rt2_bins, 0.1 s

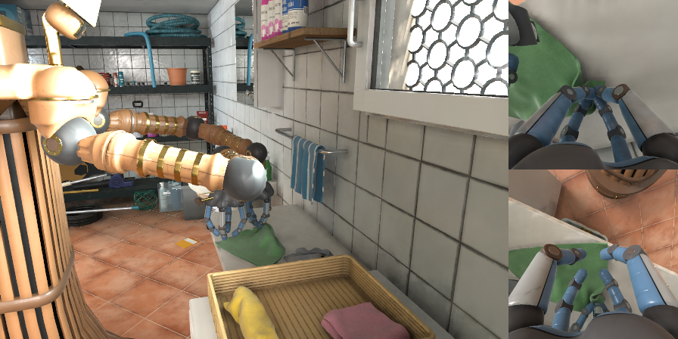R 525 -26 53, 0 0 -100, 40 92 0, 43, tips 0 -31 179, 31 0 179, 0 31 178, -31 0 179. L 671 44 43, 1 0 -100, -35 94 0, 9, tips 0 13 180, 5 1 174, 1 -15 179, -14 0 179. Base. Camera 253 -1242 611, 29 92 -25, 95 -30 -1

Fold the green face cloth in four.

0 128 128 128 128 128 128 198 128 128 128 128 128 128 128 128 128 128 128 128 128 128 128 128 128 128 254 128 128 128 128 128 128 128 128 128 128 128 128 128 128 128
